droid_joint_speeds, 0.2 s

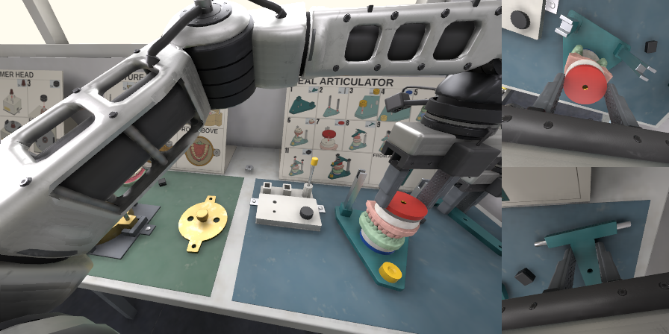R joints 87 36 -76 59 81 -99 -4, 574 -291 15, 0 0 -100, 44 -90 0, 30. L joints 116 -8 -96 67 119 -91 96, 405 -112 125, -2 -1 -100, 37 -93 0, 58. Torso joints 236. Base. Camera 121 36 327, 75 33 -57, 40 -91 0

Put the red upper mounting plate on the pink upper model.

[0.00, 0.00, 0.00, 0.00, 0.00, 0.00, 0.00, 0.99, -0.04, 0.01, -0.02, 0.04, -0.03, 0.04, 0.02, 0.56, 0.000, 0.000, 0.000, 0.00]
